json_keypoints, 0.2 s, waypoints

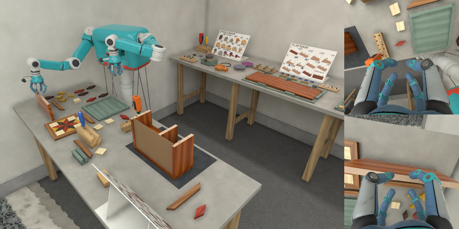R 590 -342 179, 9 -5 -99, -83 -56 -4, 46, tips 0 -30 123, 30 0 123, 0 30 123, -30 0 123. L 385 244 350, 1 0 -100, 24 -97 0, 30, tips 0 22 123, 21 0 123, 0 -22 123, -22 0 123. Base. Camera 1559 1307 967, -75 -41 -52, -47 88 -2
{"right": {"points": [579.9, -335.1, 298.1, 617.6, -323.3, 180.1, 563.1, -360.1, 177.3], "thumb": [0.0, -29.5, 122.8], "index": [29.6, 0.0, 122.9], "middle": [0.0, 29.6, 122.8], "ring": [-29.6, 0.0, 122.9]}, "left": {"points": [383.4, 243.7, 470.2, 390.7, 219.6, 350.2, 378.7, 268.4, 350.2], "thumb": [0.0, 21.9, 122.8], "index": [21.3, 0.0, 122.7], "middle": [0.0, -21.7, 122.8], "ring": [-21.7, 0.0, 122.9]}, "base": [0.0, 0.0, 0.000]}

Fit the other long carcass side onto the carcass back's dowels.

{"right": {"points": [585.1, -341.2, 288.1, 615.4, -328.1, 168.2, 555.6, -355.2, 168.0], "thumb": [0.0, -29.6, 122.6], "index": [29.9, 0.0, 123.0], "middle": [0.0, 29.9, 122.9], "ring": [-29.9, 0.0, 123.0]}, "left": {"points": [383.3, 243.9, 470.3, 390.6, 219.7, 350.3, 378.5, 268.7, 350.3], "thumb": [0.0, 22.0, 122.8], "index": [21.6, 0.0, 122.8], "middle": [0.0, -21.7, 122.7], "ring": [-22.0, 0.0, 123.0]}}
